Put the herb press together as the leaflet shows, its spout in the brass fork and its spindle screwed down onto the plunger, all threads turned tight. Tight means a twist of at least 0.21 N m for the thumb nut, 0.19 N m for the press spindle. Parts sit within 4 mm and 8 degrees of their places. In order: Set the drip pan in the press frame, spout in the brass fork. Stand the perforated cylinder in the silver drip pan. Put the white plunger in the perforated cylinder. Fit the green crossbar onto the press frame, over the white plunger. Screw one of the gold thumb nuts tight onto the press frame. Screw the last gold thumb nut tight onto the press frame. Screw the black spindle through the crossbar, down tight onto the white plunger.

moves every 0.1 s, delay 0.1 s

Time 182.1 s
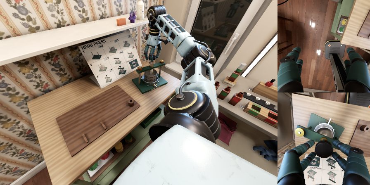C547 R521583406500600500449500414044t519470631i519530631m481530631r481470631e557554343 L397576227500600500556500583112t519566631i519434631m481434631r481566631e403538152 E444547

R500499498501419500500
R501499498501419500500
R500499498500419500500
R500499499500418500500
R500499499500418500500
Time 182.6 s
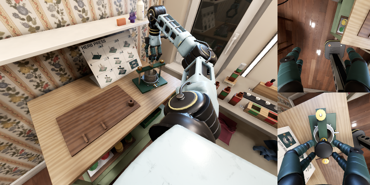C548 R521586405500600500559500419044t519470631i519530631m481530631r481470631e557555342 L396578226500600500557500582112t519566631i519434631m481434631r481566631e401540151 E444547

R500499499500418500500
R501499498500419500500
R501499498500419500500
R501499498500419500500
R500499499500419500500
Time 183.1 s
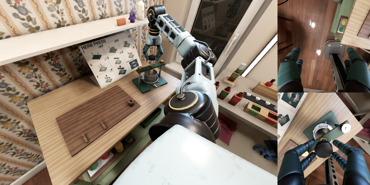C547 R521583406500600500600500504044t519470631i519530631m481530631r481470631e557553343 L397576227500600500556500583112t519566631i519434631m481434631r481566631e403538152 E444547

R500499499500418500500
R500499499500418501500
R500499498500418501500t500504501i500495500m500495500r500505500
R501499498500419501500
R501499498500425500500t500505500i500495500m500495500r500505500
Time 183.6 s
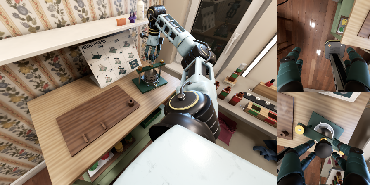C547 R521583406500600500534500594041t519471631i519529631m481528631r481472631e558553343 L397576227500600500556500583112t519566631i519434631m481434631r481566631e403538152 E444547

R501499499501436500500t500505500i500495500m500495500r500505500
R500499499500453500500t500506500i500495500m500495500r500505500
R500499499500472500500i500495500m500495500r500505500
R500499498500486500500t500501500i500498500m500499500r500502500
Rt500505498i500491497m500492497r500509497
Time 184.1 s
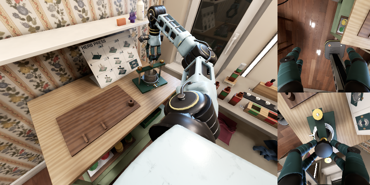C547 R521583406500600500466500594031t519477632i519524632m481523631r481476632e558553343 L397576227500600500556500583112t519566631i519434631m481434631r481566631e403538152 E444547

Rt500509497i500484495m500485495r500516495
Rt500512495i500481493m500481493r500519493
Rt499511496
R501499498500513500500t499509497i500485495m500486495r500515495
R501499498500536500500t499507498i500488496m500489496r500512496
R501499498500558500500
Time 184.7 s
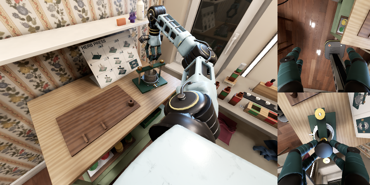C547 R521584406500600500467500594028t519478630i519522631m481522631r481478631e558553343 L397576227500600500556500583112t519566631i519434631m481434631r481566631e403538152 E444547

R501499499500572500500
R500499499500578500500t500508498i500486496m500486496r500514496
R500499499500581500500t500509497i500484495m500484495r500516495
R500499499500581500500t500511497i500482494m500483494r500518494
R500499498500582500500
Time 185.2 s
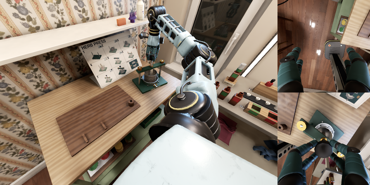C547 R521584406500600500548500588028t519478630i519522631m481522630r481478631e558553343 L397576227500600500556500583112t519566631i519434631m481434631r481566631e403538152 E444547

R500499498500582500500i500483494
R501499498500582500500
R501499499500581500500
R501499499500581500500
R500499499500581500500
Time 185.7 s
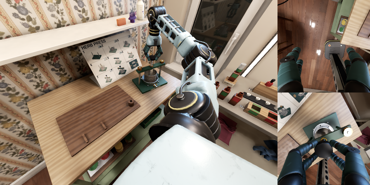C547 R521584406500600500599500489028t519478630i519522631m481522630r481478631e558553343 L397576227500600500556500583112t519566631i519434631m481434631r481566631e403538152 E444547

R500499499500582499500
R501499499500582499500e500499501
R501499498500582500500
R501499498500582500500
R501499498500581500500
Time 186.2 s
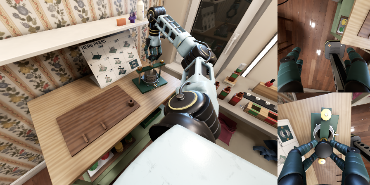C548 R521586405500600500547500412027t519479630i519522631m481522630r481478631e557555342 L396578226500600500557500582112t519566631i519434631m481434631r481566631e401540151 E444547

R501499499500581500500
R501499499500581500500
R501499498500582500500
R501499498500582500500
R501499498500582500500
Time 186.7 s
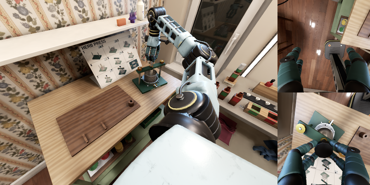C547 R521585406500600500436500423027t519479630i519522631m481522630r481478631e558553343 L397576227500600500556500583112t519566631i519434631m481434631r481566631e403538152 E444547

R501499498500582500500
R501499498500582500500
R501499498500581500500
R501499499500575500500t500505499i500491498m500491498r500509498
R501499499500564500500t500501500i500501500m500501500r500501500
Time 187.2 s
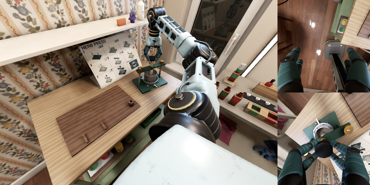C547 R521585406500600500402500520028t519479630i519522631m481522630r481478631e558553343 L397576227500600500556500583112t519566631i519434631m481434631r481566631e403538152 E444547

R501499498500548500500t500498500i500502500m500502500r500498500
R500499498t500496500i500504500m500504500r500496500
R500499498500514501500t500493500i500506500m500506500r500493500
Rt499493500i500506500m500507500r500493500
Rt499496500i500504500m500504500r500495500
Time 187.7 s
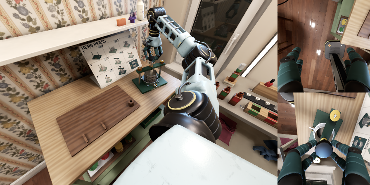C548 R521587405500600500424500565036t519474631i519527631m481526631r481474631e557556342 L396578226500600500557500582112t519566631i519434631m481434631r481566631e402541151 E444547

Rr500498500
hold
R501499499500487500500
R501499499500465500500
R500499499500444500500
